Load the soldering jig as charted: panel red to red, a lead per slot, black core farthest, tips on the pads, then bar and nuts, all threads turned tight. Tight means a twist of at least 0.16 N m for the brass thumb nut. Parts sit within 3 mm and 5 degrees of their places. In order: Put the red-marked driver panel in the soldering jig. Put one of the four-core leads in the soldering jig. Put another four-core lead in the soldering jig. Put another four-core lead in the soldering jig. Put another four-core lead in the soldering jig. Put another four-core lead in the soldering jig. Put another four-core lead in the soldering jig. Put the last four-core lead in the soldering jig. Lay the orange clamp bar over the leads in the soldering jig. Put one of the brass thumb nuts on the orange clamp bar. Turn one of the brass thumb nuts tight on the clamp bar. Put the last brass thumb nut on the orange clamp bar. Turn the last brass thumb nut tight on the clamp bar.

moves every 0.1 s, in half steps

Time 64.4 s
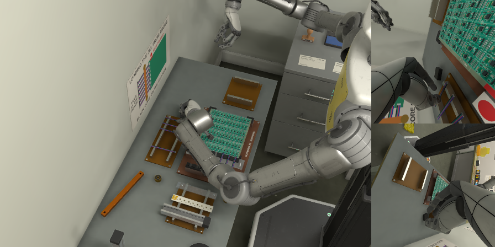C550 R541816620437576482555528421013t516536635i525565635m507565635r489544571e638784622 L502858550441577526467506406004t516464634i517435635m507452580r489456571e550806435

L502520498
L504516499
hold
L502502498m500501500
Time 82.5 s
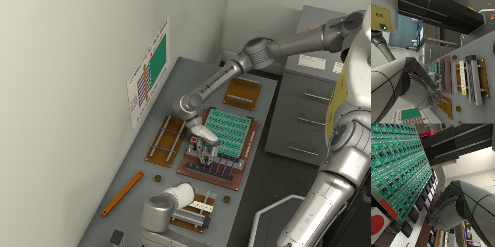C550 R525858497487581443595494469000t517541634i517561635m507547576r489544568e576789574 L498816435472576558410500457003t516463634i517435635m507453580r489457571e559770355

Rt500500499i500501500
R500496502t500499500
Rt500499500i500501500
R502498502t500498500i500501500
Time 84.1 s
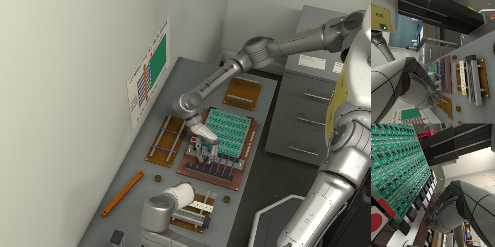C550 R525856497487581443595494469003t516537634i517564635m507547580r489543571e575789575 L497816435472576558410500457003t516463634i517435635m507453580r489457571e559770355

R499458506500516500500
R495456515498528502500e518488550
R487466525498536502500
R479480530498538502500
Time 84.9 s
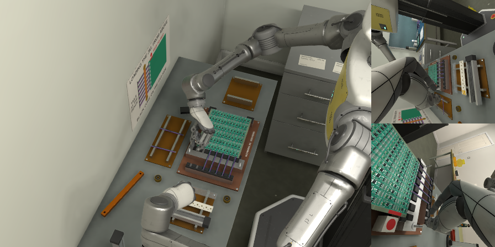C550 R516848508462580455572495431003t516537634i517564635m507547580r489543571e586788592 L497816435472576558410500457003t516463634i517435635m507453580r489457571e559770355

R471498538498538502500
R471498538498538502500e523500524
R472498536499538504500
R470498536499538504500
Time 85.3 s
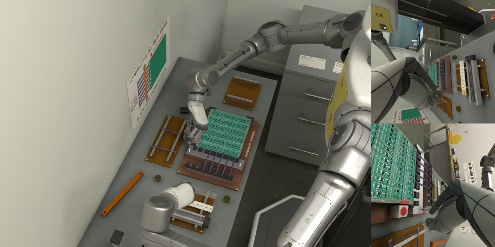C550 R508848517448579468548496412003t516537634i517564635m507547580r489543571e591788597 L498816435472576558410500457003t516463634i517435635m507453580r489457571e559770355

R470500536499538504500
R470500536498538502500
R470500536498538502500
R470500536501538504500
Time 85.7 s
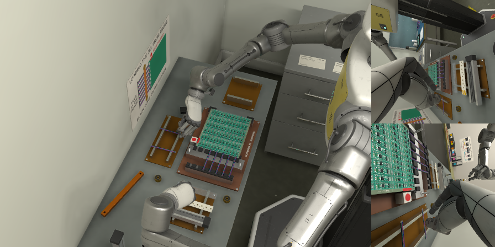C550 R501848525441579483522495403003t516537634i517564635m507547580r489543571e596790600 L498816435472576558410500457003t516463634i517435635m507453580r489457571e559770355

R472504534501538504500
R472506532499538504500
R473512530499538504500
R475516527499538504500
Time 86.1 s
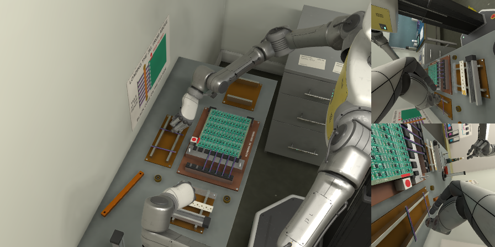C550 R494850532437578499495495400003t516537634i517564635m507547580r489543571e601795598 L498816435472576558410500457003t516463634i517435635m507453580r489457571e559770355

R476524525501538504500
R480528524501538504500
R485528519500532502500
R491526514500524502500
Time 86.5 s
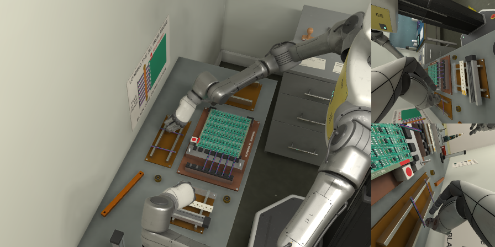C550 R490856537438577514472494404003t516537634i517564635m507547580r489543571e606807589 L498816435472576558410500457003t516463634i517435635m507453580r489457571e559770355

R496516509500514502500
hold
hold
hold
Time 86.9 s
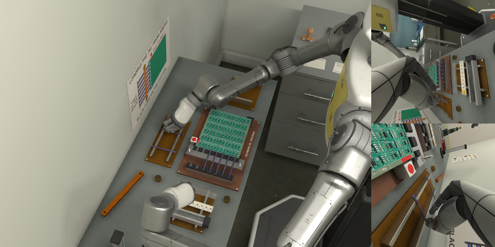C550 R489857538438577516468494406003t516537634i517564635m507547580r489543571e608810585 L498816435472576558410500457003t516463634i517435635m507453580r489457571e559770355

R502508500t499498500i499503500
R502518500
R502522500
R502516500
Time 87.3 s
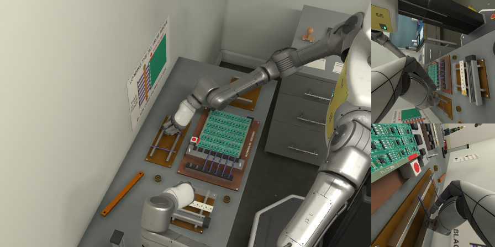C550 R489861538438577516468494405006t516535634i517567635m507547580r489543571e607810584 L498816435472576558410500457003t516463634i517435635m507453580r489457571e559770355

R502508502
hold
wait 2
Rt500503500i500497500
Rt501504500i501495500
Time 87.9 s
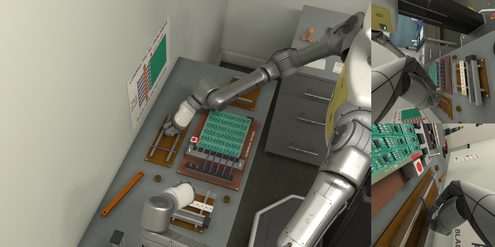C550 R489862538438577516468494406005t516535634i517566636m507547580r489543571e607811584 L498816435472576558410500457003t516463634i517435635m507453580r489457571e559770355

Ri501495500
Rt500503500i500496500
Ri500497499
Rt500502500i500497499m500500498r500500498
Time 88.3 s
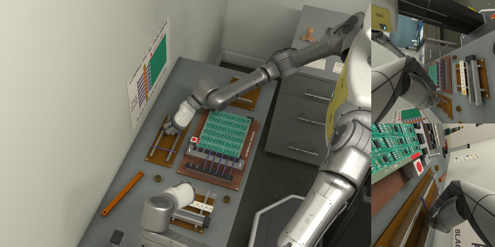C550 R489862538438577516468494406000t517539634i517561636m507547580r489543571e607811584 L498816435472576558410500457003t516463634i517435635m507453580r489457571e559770355

Rt500501500i500499500m500499500r500500501
Rt500502500i500498500r500501500
R502490500t500502499m500500499r500500499
R504476499500498502500t500503499i500497499m500500497r500500497
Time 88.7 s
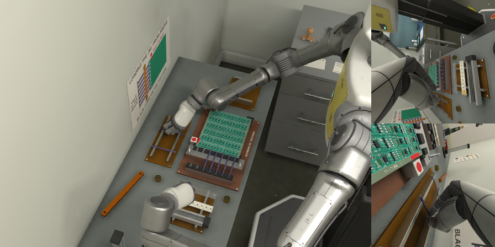C550 R489861538438577516468494405000t517540634i517560636m507547579r489544570e607811584 L498816435472576558410500457003t516463634i517435635m507453580r489457571e559770355

R504460499500488502500
R506450499500476500500m500500498
R509452496500466498500
R517460491500462498500r500501499
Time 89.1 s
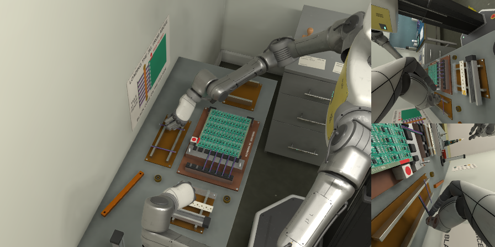C550 R490853537436576510479494402000t517540634i517560635m507547576r489543568e603801594 L498816435472576558410500457003t516463634i517435635m507453580r489457571e559770355

R523470483500460498500
R528480474500460498500
R531488470500460498500
R534494465500460498500
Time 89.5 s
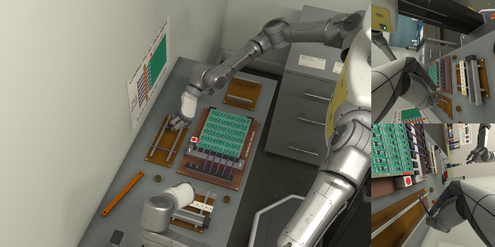C550 R495848531436576490510495401000t517540634i517560635m507547576r489544567e596787602 L498816435472576558410500457003t516463634i517435635m507453580r489457571e559770355

R534498463500460498500
R535500463501460496500
R535498463501460496500
R534496463500460498500
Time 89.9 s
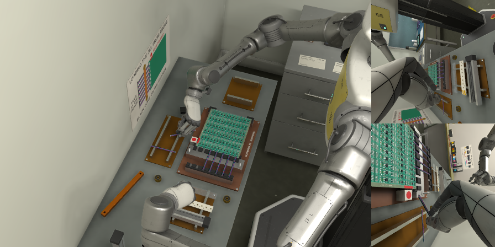C550 R502848522442577474537496407000t517540634i517559635m507547576r489544567e592785600 L498816435472576558410500457003t516463634i517435635m507453580r489457571e559770355

R533498461500460498500
R533498461500462498500
R533498461500462498500
R534498463500462498500
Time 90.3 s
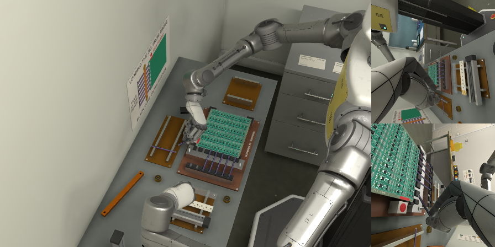C550 R508848514452578459561495421000t517540634i517559635m507547576r489544567e587785595 L498816435472576558410500457003t516463634i517435635m507453580r489457571e559770355

R534498463500460498500
R531498461500460498500
R529498462502462498500
R531500461502462500500e461490457
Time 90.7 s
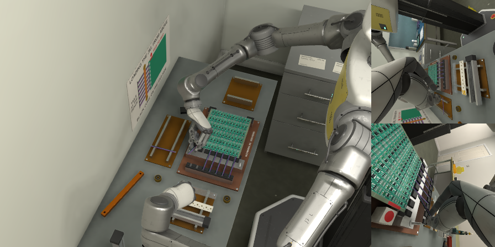C550 R515848505466578447580495441000t517540634i517559635m507547576r489544567e581785588 L498816435472576558410500457003t516463634i517435635m507453580r489457571e559770355

R526506468502462500500
R518518478502462498500
R512528488502468498500
R505532495500478500500
